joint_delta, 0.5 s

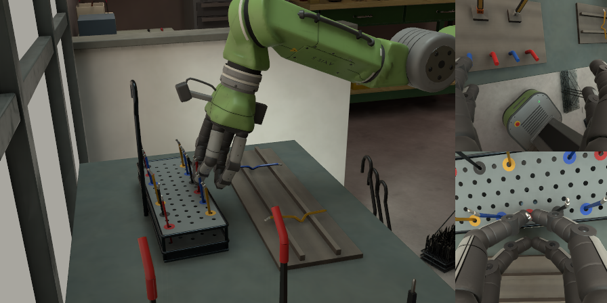R joints 26 5 68 40 36 -114 134, 588 -448 65, 28 -17 -94, -54 -84 -1, 0, tips 18 -8 146, 18 7 147, -18 7 146, -18 -7 146. L joints -2 35 8 88 152 156 -167, 601 38 140, 11 -58 -81, -59 -69 41, 126, tips 18 74 147, 18 -74 147, -18 -74 147, -18 74 147. Torso joints 659. Base. Camera 1067 92 394, -65 -67 -37, -71 70 -3

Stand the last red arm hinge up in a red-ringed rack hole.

R503559481441523469516504t500498501i500503500m500502500r500498500 L500500500500500501500500
